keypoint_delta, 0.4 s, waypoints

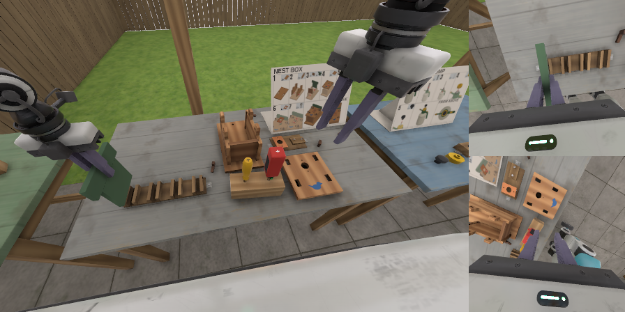R 216 237 260, 0 100 0, 46 0 -89, 40. L -380 391 246, 0 100 1, 98 0 18, 15. Base. Head -9 52. Camera 565, 0 78 62, 100 0 0

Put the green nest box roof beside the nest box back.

R500500500 L378413539485500488515499510 B500500500
